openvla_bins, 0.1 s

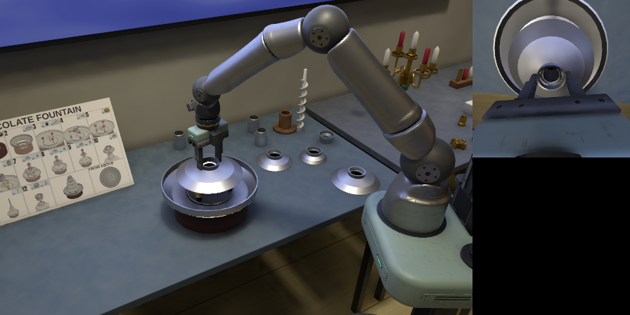R -79 11 1257, 0 84 54, 76 -35 55, 56. Base. Camera 874, 1 -84 -54

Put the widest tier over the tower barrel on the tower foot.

129 131 130 128 128 128 103 128 128 128
